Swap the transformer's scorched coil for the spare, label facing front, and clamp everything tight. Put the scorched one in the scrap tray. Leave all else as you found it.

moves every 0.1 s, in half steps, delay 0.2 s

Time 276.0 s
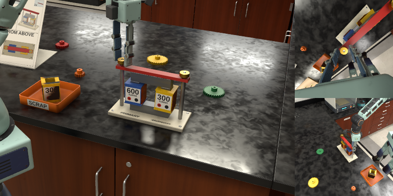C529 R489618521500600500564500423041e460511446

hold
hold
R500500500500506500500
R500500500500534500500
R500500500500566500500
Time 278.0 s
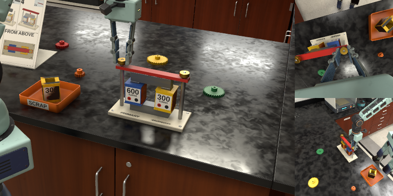C529 R488618520499600500409500541027e446508456

R503500503501608499500
R504500501500606497500
R504500501500610497500
R504500501500608497500
R504500501500608497500
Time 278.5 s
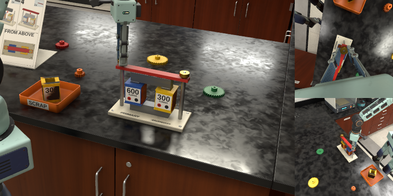C529 R488618521499600500487500599027e442508459

R503500500500608497500
R504500498500610497500
R504500498500606497500
R504500498500604497500
R503500497500592497500
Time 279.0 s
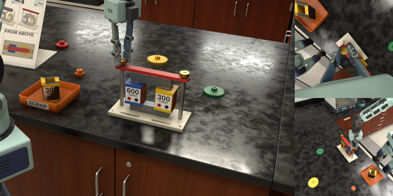C529 R488619521499600500579500562027e438508462

R501500499499574499500e493502504
R501500499499542499500
hold
hold
hold
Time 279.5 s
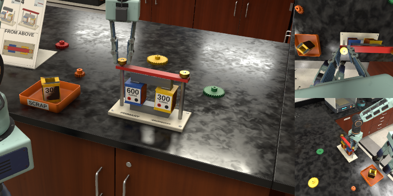C529 R489619521499600500600501492027e435509465

R501500499499500499515
hold
hold
hold
R500500500500482500500
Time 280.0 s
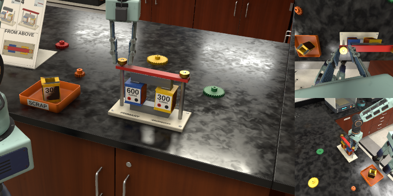C529 R489619521500600500600500491041e435509465

R500500500500450500500
R500500500500422500500
R500500500500404500500
R500500500500394500500
R500500500500394500500
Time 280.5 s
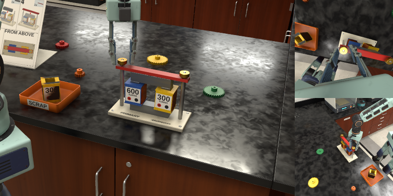C529 R489619521500600500597500525042e436509463

R500500500499392501500
R500500500499392501500
R500500500499394501500
R500500500500394500500
R500500500500392500500
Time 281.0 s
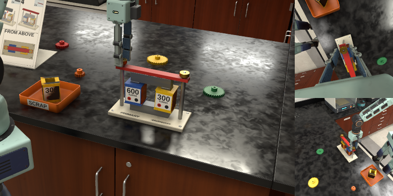C529 R489619521500600500530500596042e441508460

R500500500500394500500
R500500500499392501500
R500500500499394501500
R500500500500394500500
R500500500500392500500
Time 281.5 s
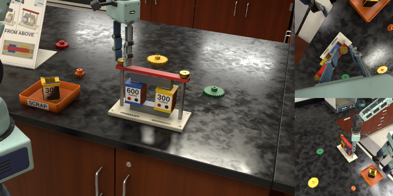C529 R489618521500600500434500575042e445508457

R500500500500392500500
R500500500499394501500
R500500500499392501500
R500500500500392500500
R500500500500394500500
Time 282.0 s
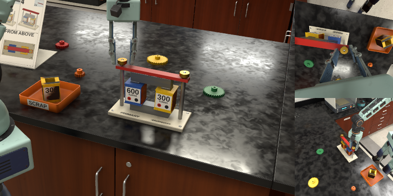C529 R489619521500600500401500483042e450509454

R499500501500392500500
R500500500500394500500
R500500500500392500500
R500500500500392500500
R500500500500394500500
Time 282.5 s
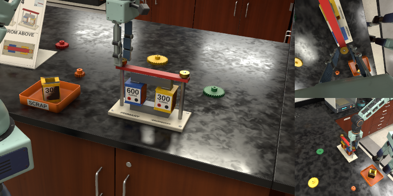C529 R489619521500600500464500407042e455510450

R500502500500400500500
R500502500500416500500
R500500500500442500500
R500500500500474500500
R500500500
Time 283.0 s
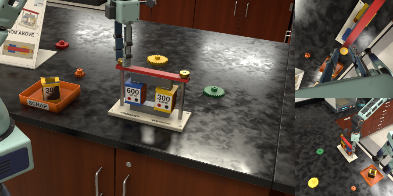C529 R489619521500600500555500417042e460511447

hold
hold
R500500500500502500460
R500500500500500500460
R500500500500500500460
R500500500500500500464
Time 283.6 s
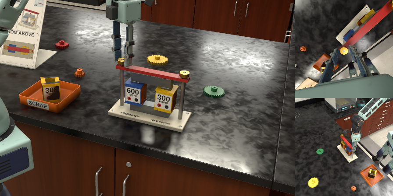C529 R489619521500600500564500423042e461512446

hold
hold
hold
hold
R500500500500518500500
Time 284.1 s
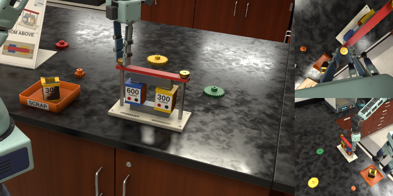C529 R489619521500600500564500423027e461512446

R500500500500550500500
R500500500500578500500
R500500500500596500500
R500500500500604500500
R499500501500606500500
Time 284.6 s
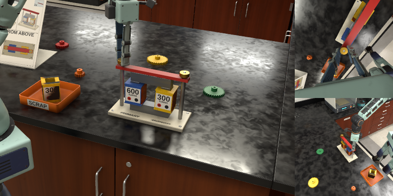C529 R489619521500600500534500406027e459511448

R499500501500606500500
R499500501501608501500
R499500501501608499500
R500500503501608499500
R500500503500608500500
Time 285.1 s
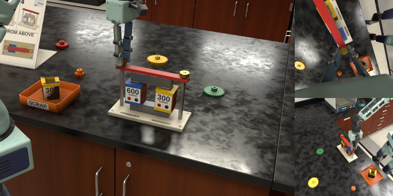C529 R489619520500600500439500421027e453509451

R500500503501606499500
R500500503501608499500
R502500504501608499500
R502500504501606499500
R503500503501606499500
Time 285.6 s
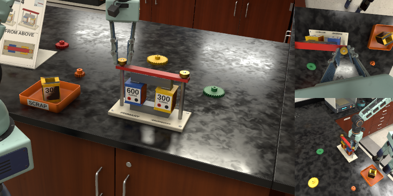C529 R488619520500600500401500512027e448508455

R503500503501608499500
R503500503501608499500
R503500503501608499500
R504500501500606497500
R504500501500606497500
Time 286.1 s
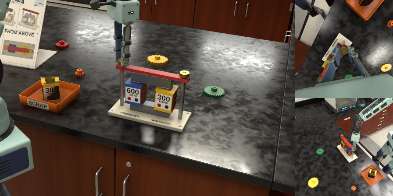C529 R488619520499600500458500591027e444508458

R504500501500608497500
R504500501500610497500
R504500498500610497500
R504500498500606497500
R504500498500606497500
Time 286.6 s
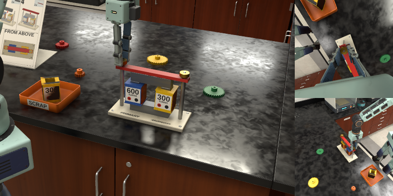C529 R488619521499600500556500583027e439508461

R504500498500598497500
R503500497500584497500
R501500499500558497500
R501500499499526499500
hold
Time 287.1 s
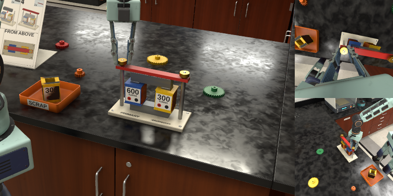C529 R488619521499600500600501503027e435509465

hold
R501500499499500499515
hold
hold
hold
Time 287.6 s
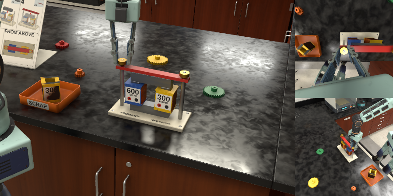C529 R489619521499600500600501491028e435509465

R500500500500494500500
R500500500500466500500
R500500500500436500500
R500500500500412500500
R500500500500398500500
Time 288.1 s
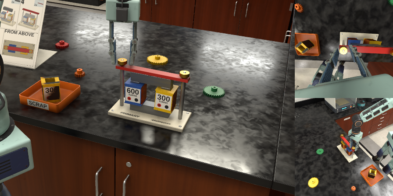C529 R489619521500600500600500502042e435509465

R500500500500394500500
R500500500500392500500
R500500500499394501500
R499500501499390501500
R500500500500392500500
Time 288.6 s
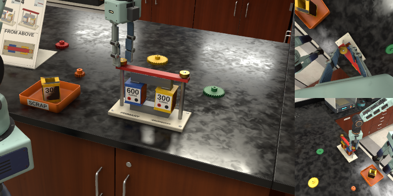C529 R489619521500600500558500581042e439508461

R500500500500392500500
R500500500499394501500
R500500500499392501500
R500500500500392500500
R499500499500392500500
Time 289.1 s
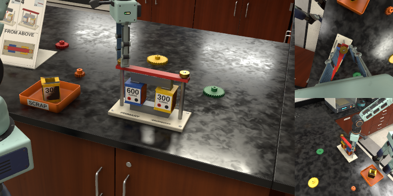C529 R489619521500600500460500592042e443508458

R500500500500392500500
R500500500499392501500
R500500500500392500500
R500500500500394500500
R500500500500394500500
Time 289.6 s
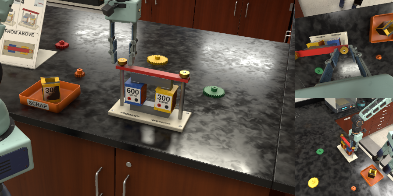C529 R489619521500600500401500513042e448508455

R500500500500394500500
R500500500500392500500
R499500501500392500500
R500500500500394500500
R500500500500392500500
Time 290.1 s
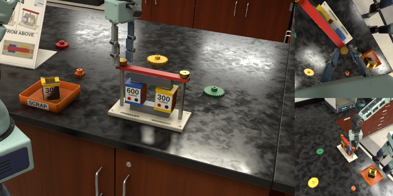C529 R489619521500600500438500422042e453509451

R500500500500394500500
R500500500500396500500
R500502500500408500500
R500502500500424500500
R500500500500458500500
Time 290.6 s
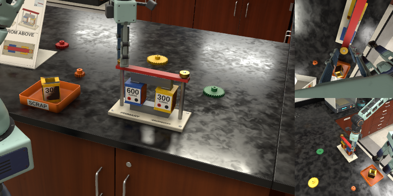C529 R489619521500600500533500406042e458511448

R500500500500486500500
hold
R500500500
R500500500500502500460
R500500500500502500460
R500500500500500500460
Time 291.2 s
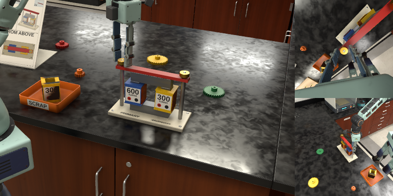C529 R489619521500600500564500424042e461512446

R500500500500500500465
hold
hold
R500500500500506500500
R500500500500532500500
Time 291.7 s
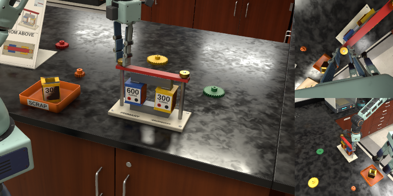C529 R489619521500600500564500423027e461512446

R500500500500564500500
R500500500500590500500
R500500500500602500500
R500500500500604500500
R499500501500606500500
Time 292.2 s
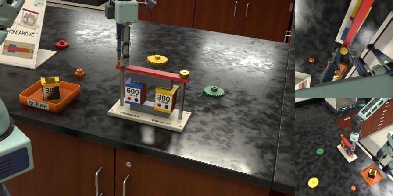C529 R489619521500600500525500403027e458511448

R499500501500608500500
R499500501500608500500
R500500503500606500500
R500500503500606500500
R500500503500608500500
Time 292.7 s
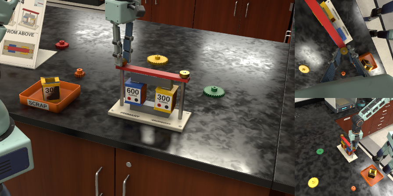C529 R489619520500600500431500428027e452509452

R500500503500608500500
R500500503500606500500
R502500504501606499500
R503500503501608499500
R503500503501608499500
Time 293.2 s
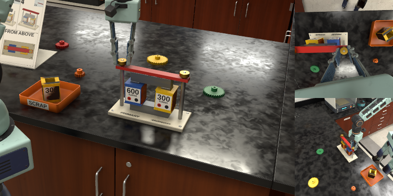C529 R488619520500600500402500521027e447508455

R503500503501608499500
R503500503501606499500
R504500501501608499500
R504500501501608499500
R504500501500608497500
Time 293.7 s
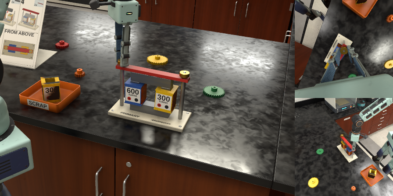C529 R488619521499600500467500594027e443508459

R504500501500608497500
R503500500500606497500
R503500500500610497500
R504500498500608497500
R504500498501606499500
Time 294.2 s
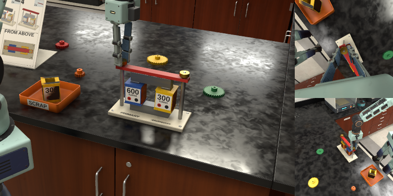C529 R488619521499600500564500577027e438509462

R501500499500592497500
R501500499500576497500
R501498499500544497500e497500500
R501498499499514499500
hold
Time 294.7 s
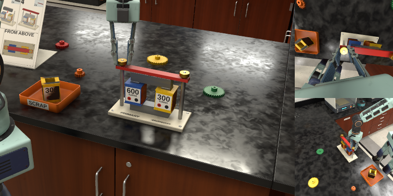C529 R489619521499600500600501497027e434509465

hold
R501498499499500499515
hold
hold
hold
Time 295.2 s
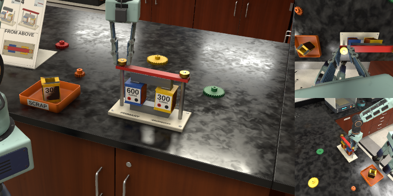C529 R489619521500600500600500491030e435509465

R500502500500494500500
R500502500500466500500
R500500500500434500500
R500500500500412500500
R500500500500396500500
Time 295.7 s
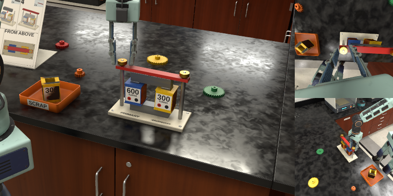C529 R489619521500600500600500502042e435509465

R500500500500392500500
R500500500499392501500
R500500500499394501500
R500500500500390500500
R500500500500390500500
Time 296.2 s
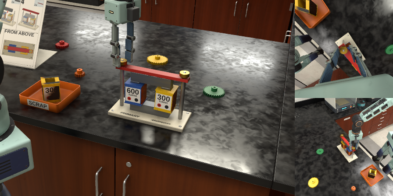C529 R489619521500600500557500582042e439509461

R500500500499394501500
R500500500499392501500
R500500500500392500500
R500500500500392500500
R500500500500394500500
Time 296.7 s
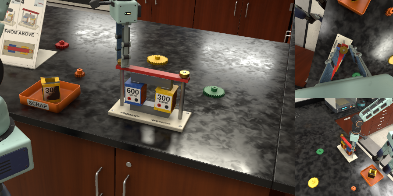C529 R489619521500600500458500591042e444508458

R500500500500394500500
R500500500499392501500
R500500500499392501500
R500502500500392500500
R500500500500392500500
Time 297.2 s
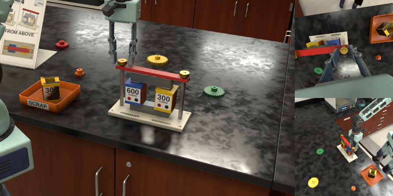C529 R489619521500600500401500511042e448509455

R500500500500392500500
R501500499500392500500
R500500500500394500500
R500500500500406500500
R500500500500426500500
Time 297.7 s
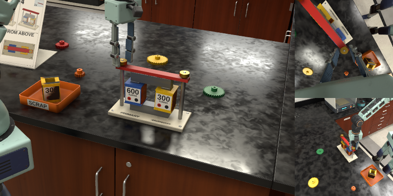C529 R489619521500600500439500420042e453509451

R500500500500458500500
R500500500500488500500
hold
R500500500500500500500
hold
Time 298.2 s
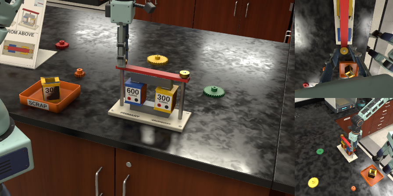C529 R489619521500600500491500400042e456510449

R500500500500500500460
R500500500500500500460
R500500500500500500460
hold
hold
hold
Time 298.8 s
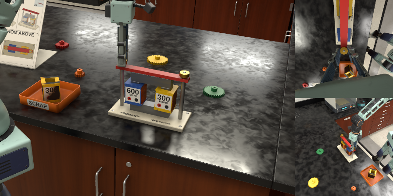C529 R489619521500600500491500400027e456510449

R499500501500506500500
R499500501500532500500
R500500500500562500500
R500500500500584500500
R500500503500596500500
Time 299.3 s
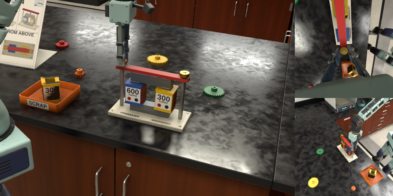C529 R489619521500600500475500403027e456510450

R500500503500604500500
R500500503501604499500
R500500503501604499500
R500500503500602500500
R501500501501602499500
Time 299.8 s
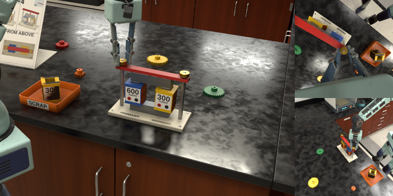C529 R489619520500600500407500463027e451509453

R501500501501604499500
R503500503500602500500
R503500503500602500500
R503500503501602499500
R503500503500604497500
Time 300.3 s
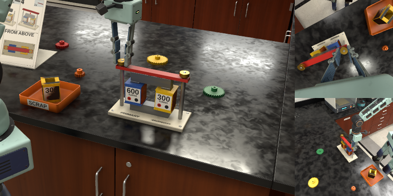C529 R488619520499600500417500556027e446508456

R503500503500604497500
R504500501500604497500
R504500501501604499500
R503500500500600497500
R503500500500588497500
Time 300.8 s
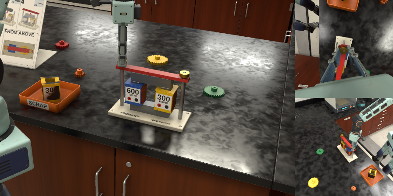C529 R488619521499600500502500600027e442508459

R503500500500572500500
R503500500500542500500
hold
hold
R503500500501506499540
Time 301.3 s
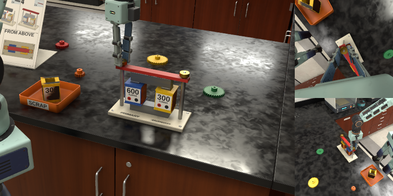C529 R488619521499600500558500582027e439509462

R503500500501506499540
R503500500500504500540
R500500500500500500540
R499500499500500500540
R497500500500500500540
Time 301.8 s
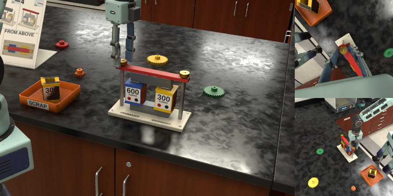C529 R489619521500600500560500580056e439509461

R499500501500500500540
R500500500499500499540
R500500500500500500533
R500500500500500500500
hold
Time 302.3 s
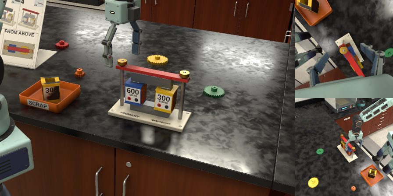C529 R489619521500600500560500580126e439508461

hold
R500498500
R500482500
R500462500
R497440497
R494426495
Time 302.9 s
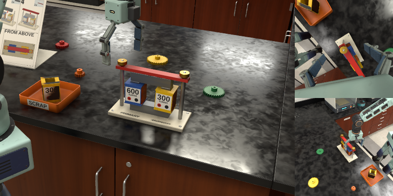C529 R489618521500600500560500580138e439508461

R488420483
R478420471
R468430456
R459442445
R457456440
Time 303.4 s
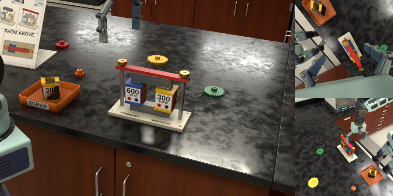C529 R486598517501600501559499580138e433503452

R459468442
R466482454
R476490470
R488496486
R497500497
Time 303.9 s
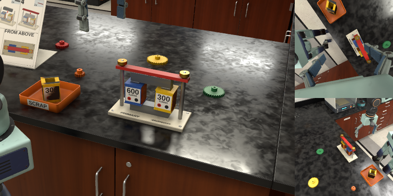C529 R475587502501600501559499580138e424497434

hold
hold
hold
hold
hold
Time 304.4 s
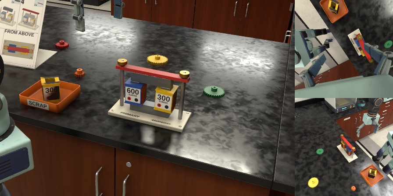C529 R474587501500600500559500580138e423497432

hold
hold
hold
hold
hold
